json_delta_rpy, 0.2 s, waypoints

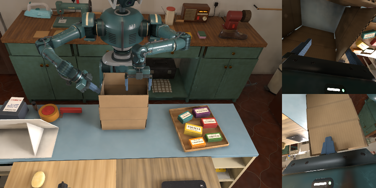R 528 -133 249, 1 70 -71, -100 2 0, 0. L 529 79 270, 18 0 -98, 0 100 0, 110. Base. Camera 1386 -13 1056, -71 9 -69, 7 100 6

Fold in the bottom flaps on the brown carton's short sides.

{"right": {"position": {"x": 0.1, "y": 16.4, "z": -13.0}, "rotation": {"roll": -0.1, "pitch": 0.1, "yaw": 0.0}}, "left": {"position": {"x": 0.3, "y": -19.2, "z": -2.0}, "rotation": {"roll": -0.2, "pitch": 0.0, "yaw": 0.0}}, "base": {"forward": 0.1, "left": 0.1, "turn_left": 0.0}}
